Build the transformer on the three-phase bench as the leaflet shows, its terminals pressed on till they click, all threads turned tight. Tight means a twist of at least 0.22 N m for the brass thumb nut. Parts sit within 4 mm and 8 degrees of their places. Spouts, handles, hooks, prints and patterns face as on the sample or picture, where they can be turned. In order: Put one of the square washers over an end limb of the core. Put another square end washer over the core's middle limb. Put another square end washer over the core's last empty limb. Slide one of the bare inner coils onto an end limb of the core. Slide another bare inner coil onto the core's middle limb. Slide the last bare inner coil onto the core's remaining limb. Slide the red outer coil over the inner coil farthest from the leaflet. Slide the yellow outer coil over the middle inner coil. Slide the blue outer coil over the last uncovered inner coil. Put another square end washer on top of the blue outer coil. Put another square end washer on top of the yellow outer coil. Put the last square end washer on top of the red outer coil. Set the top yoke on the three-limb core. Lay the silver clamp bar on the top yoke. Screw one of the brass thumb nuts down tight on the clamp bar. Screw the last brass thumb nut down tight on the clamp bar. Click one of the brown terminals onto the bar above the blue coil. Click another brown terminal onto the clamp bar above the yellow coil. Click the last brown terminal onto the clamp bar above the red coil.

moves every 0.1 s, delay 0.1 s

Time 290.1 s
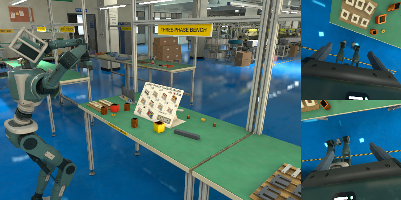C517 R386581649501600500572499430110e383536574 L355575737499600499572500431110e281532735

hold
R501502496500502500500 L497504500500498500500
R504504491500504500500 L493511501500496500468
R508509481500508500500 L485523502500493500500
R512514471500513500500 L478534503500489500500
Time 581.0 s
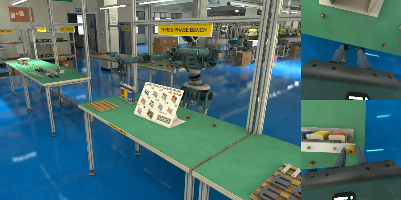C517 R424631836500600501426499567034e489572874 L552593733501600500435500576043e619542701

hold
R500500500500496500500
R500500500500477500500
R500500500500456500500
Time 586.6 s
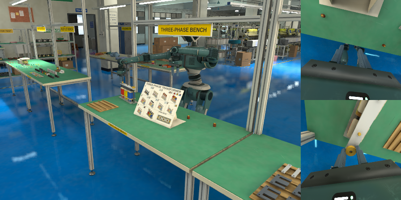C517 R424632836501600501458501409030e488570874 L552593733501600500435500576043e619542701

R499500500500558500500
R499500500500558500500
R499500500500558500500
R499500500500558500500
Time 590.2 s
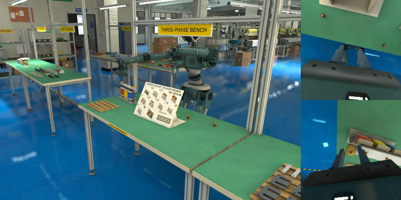C517 R424632836500600501593501463039e488570874 L552593733501600500435500576043e619542701

R500500500500446500500
R500500500500449500461
R500500500500467500500
R500501500
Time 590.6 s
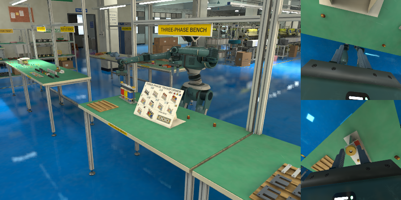C517 R424632836500600501594500534034e488570874 L552593733501600500435500576043e619542701

hold
hold
hold
R499501500500522500500
R499501500500544500500
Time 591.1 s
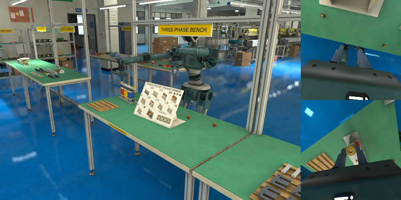C517 R424632836500600501593500536030e488570874 L552593733501600500435500576043e619542701

R499501500500554500500
R499501500500555500500
R500501500500554500500e500498501
R500501500500555500500
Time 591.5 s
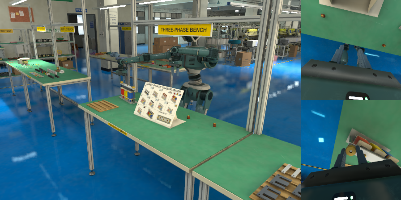C517 R424632836500600501592501461030e488570874 L552593733501600500435500576043e619542701

R500501500500555500500
R500501500500551500500
R500501500500533500500
hold
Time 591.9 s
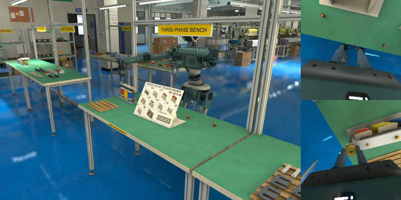C517 R424632836500600501542501409030e488570874 L552593733501600500435500576043e619542701

hold
hold
R500501500500522500500
R500501500500544500500
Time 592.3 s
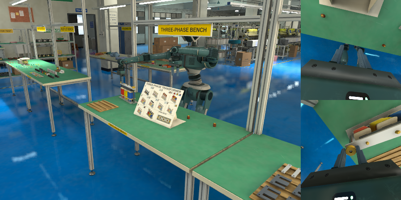C517 R424632836500600501536501407030e488570874 L552593733501600500435500576043e619542701

R500501500500554500500
R500501500500552500500
R500501500500535500500
hold
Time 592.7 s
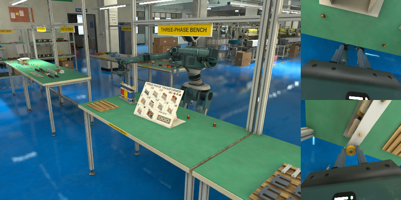C517 R424632836500600502468501405031e488571875 L552593733501600500435500576043e619542701

R499500500
hold
R499500500500502500500
hold
hold
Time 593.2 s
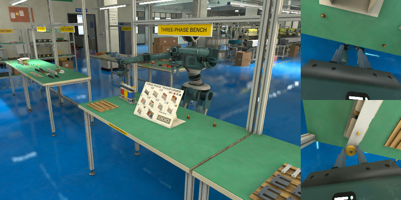C517 R424632836500600502462501408031e488571874 L552593733501600500435500576043e619542701

R499500500500522500500
R499500500500544500500
R500500499500555500500
R500500499500552500500
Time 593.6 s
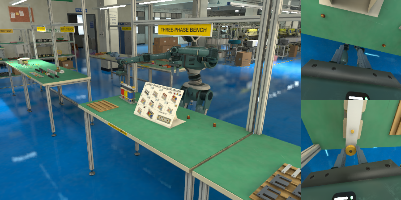C517 R424632836500600502430501428031e488571874 L552593733501600500435500576043e619542701

R500500499499535500500
hold
R500500499500503500500
hold
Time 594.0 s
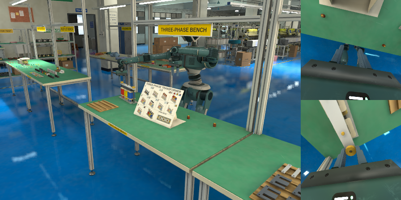C517 R424632836500600501408501461030e489571874 L552593733501600500435500576043e619542701

hold
R499500499500501500513
hold
hold
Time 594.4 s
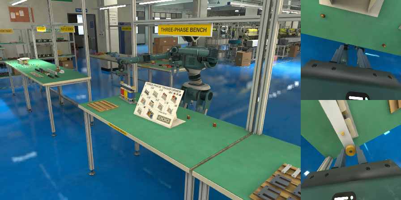C517 R424632836500600501408500462035e488571874 L552593733501600500435500576043e619542701

hold
R501499501
R502493500
R505486499500498500500
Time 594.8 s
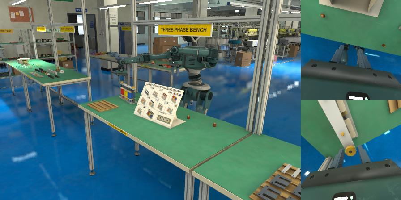C517 R424631836500600501407501462043e488571874 L552593733501600500435500576043e619542701

R516483494500494500500
R529485490500491500497
R541495484500487500500e506497525
R549506482500484499500e507497524
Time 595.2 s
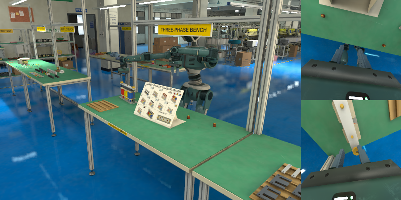C517 R432625833499600501411500454040e490569880 L552593733501600500435500576043e619542701

R551514481500483499500e506503518
R551518481500484499500e505504513
R550522482500484499500
R549524482499484499500
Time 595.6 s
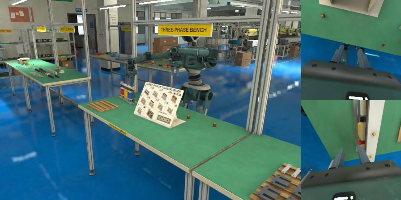C517 R453631825499600501425500434040e492569888 L552593733501600500435500576043e619542701

R547525482500484499500
R547525482500485499500
R547525482500485500500
R547525482500485500500
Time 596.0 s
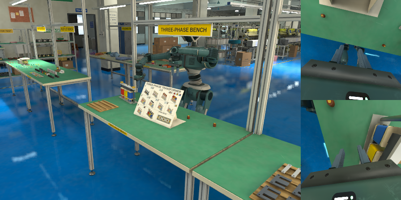C517 R473641817499600501442500419040e493573889 L552593733501600500435500576043e619542701

R547525482500485500500
R546525482500484500500
R545524483499485500500
R543523484500486500500
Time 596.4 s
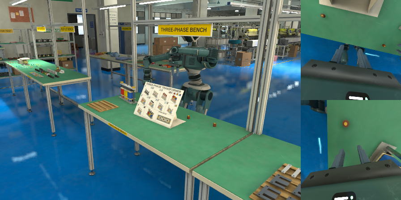C517 R493651809499600500461500408040e492578883 L552593733501600500435500576043e619542701

R535518487500489499500
R524512491500492499500e499507486
R511506496500496500500
hold
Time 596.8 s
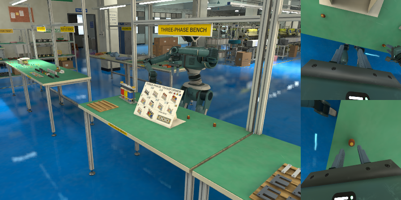C517 R506658804500600500475500403040e492584876 L552593733501600500435500576043e619542701

hold
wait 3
R499501500
hold
hold
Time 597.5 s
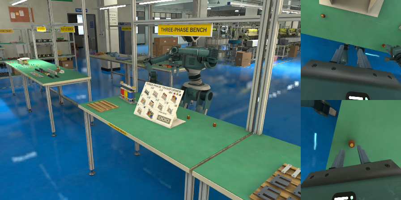C517 R506658804499600500475500403040e492584876 L552593733501600500435500576043e619542701

hold
R501506498
R502513496500501500500
R502515497
R501512499
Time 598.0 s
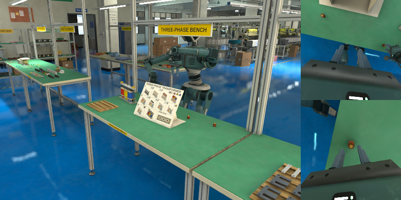C517 R506661803499600500475500403040e492585874 L552593733501600500435500576043e619542701

R500507500
hold
hold
R500500500500500500460
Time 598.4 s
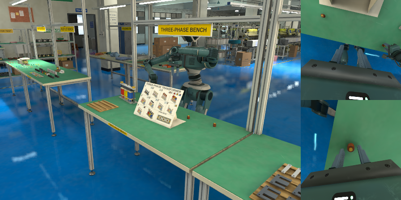C517 R506664803499600500475500403040e492587874 L552593733501600500435500576043e619542701

hold
hold
hold
hold
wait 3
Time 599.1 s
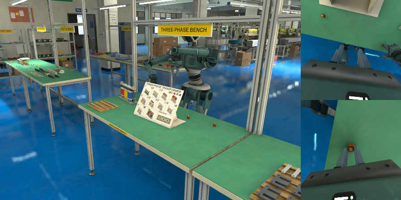C517 R506664803499600500475500403017e492587874 L552593733501600500435500576043e619542701

hold
hold
R500498500
R498492499500501500500
R495483499499502500500
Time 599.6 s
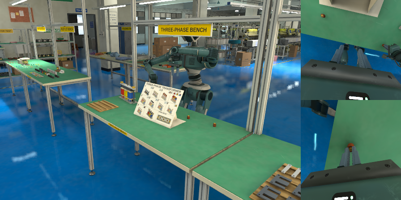C517 R506664803499600500475500403009e492587874 L552593733501600500435500576043e619542701

R486473497500505500500
R477467495500509500500
R467465492500513500500
R461465492500516499500
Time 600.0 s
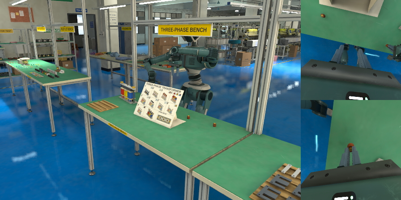C517 R501654802499600500468499405009e491583875 L552593733501600500435500576043e619542701

R459466491500516499500
R458466491500516500500
R459466490500516501500e495485489
R458466491500517501500e495484487
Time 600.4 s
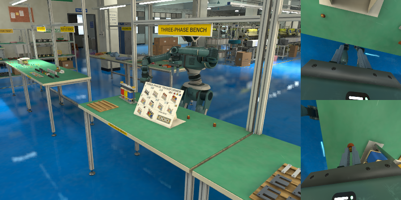C517 R484640798500600500447500415009e489577873 L552593733501600500435500576043e619542701

R458466491500516500500
R458468491500516500500
R458474490500516500500
R460482491500516501500
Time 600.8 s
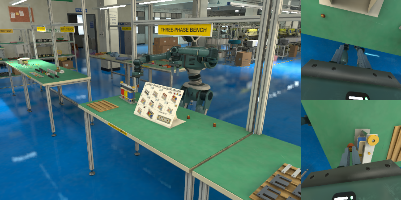C517 R466626795500600500428500430009e488571867 L552593733501600500435500576043e619542701

R468491493500513501500
R478498496500509501500
R488501498
R496501499500502500500
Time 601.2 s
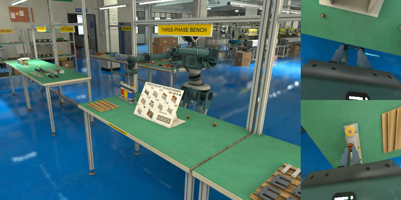C517 R453621792500600500416500445009e487569859 L552593733501600500435500576043e619542701

hold
hold
hold
hold
R499502501
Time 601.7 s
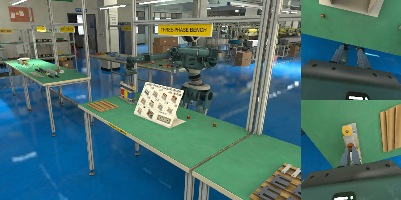C517 R452622792500600500415500447009e487569858 L552593733501600500435500576043e619542701

R499505501
R499509501
R500511500
R500510500
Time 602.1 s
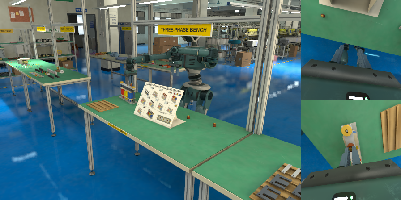C517 R451624792500600501415500447009e487570858 L552593733501600500435500576043e619542701

R500507500
hold
R500501500
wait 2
R500505500
R500508500
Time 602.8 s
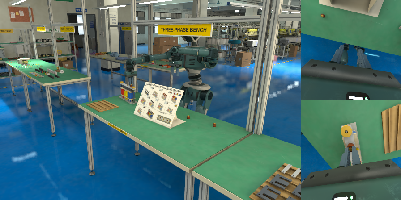C517 R451627792500600500415500447009e487571858 L552593733501600500435500576043e619542701

R500512500
R500516500501500500500
hold
hold
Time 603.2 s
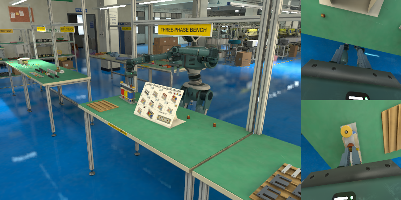C517 R452627792499600500415499447009e487571858 L552592733500600500435500576043e619542701

hold
R498507500
R497500499
R497498499
hold
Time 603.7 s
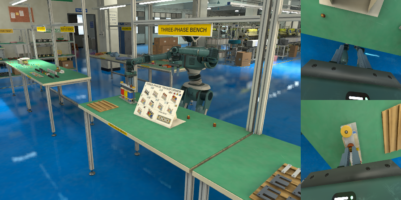C517 R452627792500600501415501447009e487571858 L552593733501600500435500576043e619542701

hold
hold
R497498499499500501522
hold
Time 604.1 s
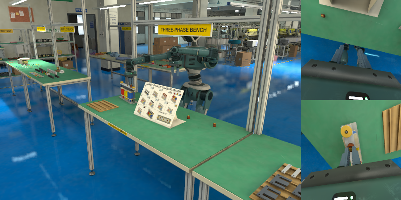C517 R452627792500600501415501447009e487571857 L552593733501600500435500576043e619542701

hold
hold
hold
hold
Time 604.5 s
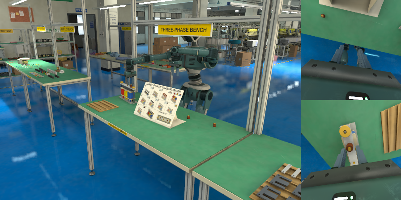C517 R451626792500600501415500447031e487571858 L552593733501600500435500576043e619542701

R501499499
R502493498500499500500
R505485494500498500500
R513476487500495500500
R522470478500493500510
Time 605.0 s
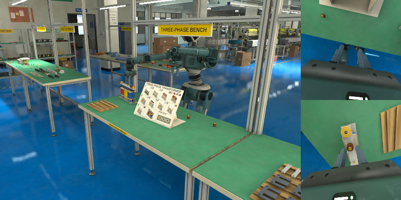C517 R452623791500600501416500445031e487570857 L552593733501600500435500576043e619542701

R528468472501491500500
R531469469501490500500
R531470468500490500500
R529472471500490500500
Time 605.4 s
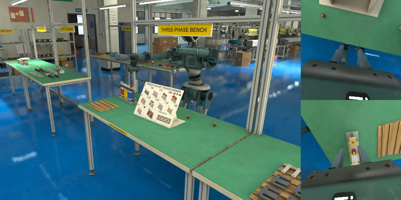C517 R462611780499600501423500436041e487565850 L552593733501600500435500576043e619542701

R523478477500492500500
R516486484500495500500
R508493492
hold
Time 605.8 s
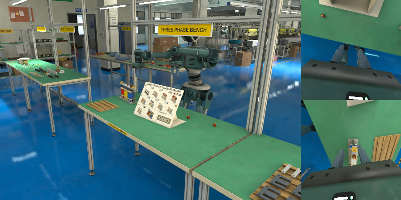C517 R472601770499600501431500428041e489561841 L552593733501600500435500576043e619542701

hold
hold
B500501503
B500505513
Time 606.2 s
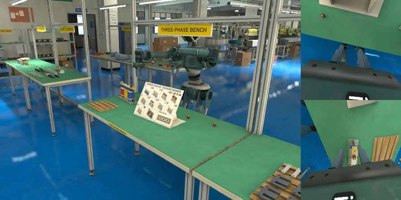C517 R473601769499600501431500427041e489561841 L552593733501600500435500576043e619542701

B501510528
B501515544
B501519557
B500523567
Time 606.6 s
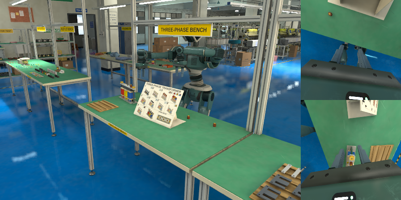C517 R481601753499600501438500421041e490561829 L563593724501600500428500569043e630542699

B501525573
B501526575
B501525574
B500524570
